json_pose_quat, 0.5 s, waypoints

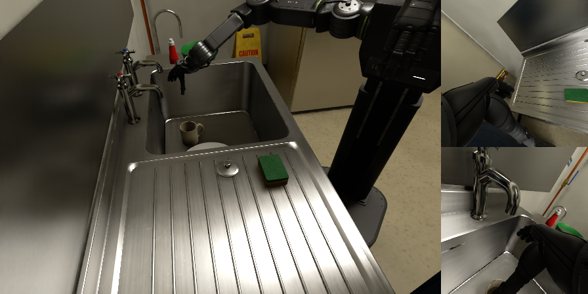R 392 -715 307, 31 -16 -94, -37 -93 3, 81, tips 13 -19 99, 18 97 99, 3 98 101, -11 98 97, -24 95 80. L 491 -22 644, 0 0 -100, -100 0 0, 81, tips 13 10 103, 18 -89 104, 3 -90 105, -11 -90 102, -24 -88 86. Camera 1051 6 882, -57 -44 -69, -59 81 -3
{"right": {"position": [0.392, -0.715, 0.307], "rotation": [0.049, 0.967, -0.181, 0.171], "gripper": 0.081, "thumb": [0.013, -0.019, 0.099], "index": [0.018, 0.097, 0.099], "middle": [0.003, 0.098, 0.101], "ring": [-0.011, 0.098, 0.097], "little": [-0.024, 0.095, 0.080]}, "left": {"position": [0.491, -0.022, 0.644], "rotation": [0.000, 0.708, -0.707, -0.001], "gripper": 0.081, "thumb": [0.013, 0.010, 0.103], "index": [0.018, -0.089, 0.104], "middle": [0.003, -0.090, 0.105], "ring": [-0.011, -0.090, 0.102], "little": [-0.024, -0.088, 0.086]}}

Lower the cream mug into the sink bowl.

{"right": {"position": [0.395, -0.716, 0.309], "rotation": [0.049, 0.967, -0.182, 0.172], "gripper": 0.080, "thumb": [0.013, -0.020, 0.099], "middle": [0.004, 0.098, 0.101]}}
